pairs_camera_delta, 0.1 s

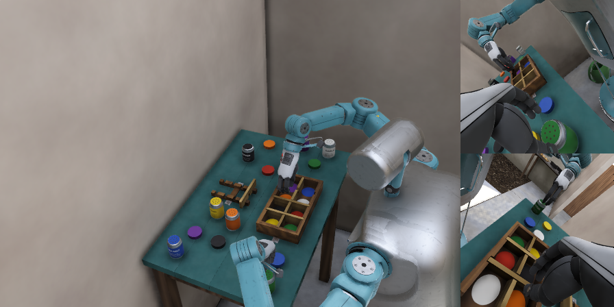R 208 117 1520, 12 73 67, -55 61 -57, 17, tips 15 32 124, 21 64 126, 4 63 125. L 106 338 1262, 8 78 62, -34 61 -72, 56, tips 15 -11 124, 21 -83 126, 4 -83 125. Base. Camera 2004, -8 -78 -62

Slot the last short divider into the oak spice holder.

R: position x=-18 y=-3 z=+8 rotation rx=+0.3 ry=+7.7 rz=+6.3 grip=-1 thumb thumb_x=+0 thumb_y=+0 thumb_z=+0 index index_x=+0 index_y=-2 index_z=-1 middle middle_x=-1 middle_y=+0 middle_z=+0 | L: position x=+0 y=+0 z=+1 grip=+1 thumb thumb_x=+0 thumb_y=+0 thumb_z=+0 middle middle_x=+0 middle_y=+0 middle_z=+0 | base forward=+0 left=+0 turn_left=+0.0
